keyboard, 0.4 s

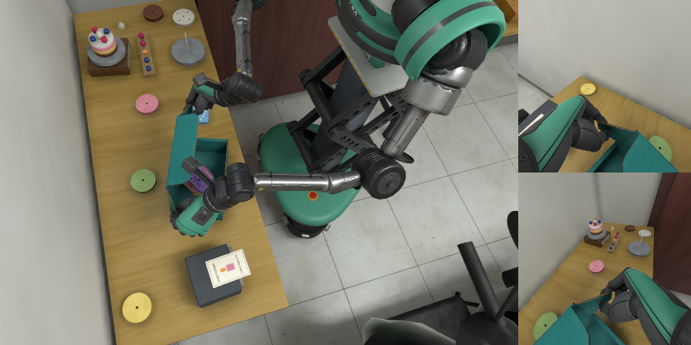R -138 847 540, -51 78 -35, -35 18 92, 0, tips 12 43 123, 20 52 126, 7 45 62, -10 43 56, -22 42 51. L -148 847 271, -48 78 39, 43 -17 88, 0, tips 11 -41 123, 17 -52 125, 7 -45 62, -10 -43 56, -22 -41 51. Base. Camera 1792, 6 91 41, 100 -6 0

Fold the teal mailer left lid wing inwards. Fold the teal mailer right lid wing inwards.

R> d15 f3 s21 k3 e5 j5 thumb 2 4 -3 index 2 -4 -3 L> d17 f4 w20 i4 q5 j4
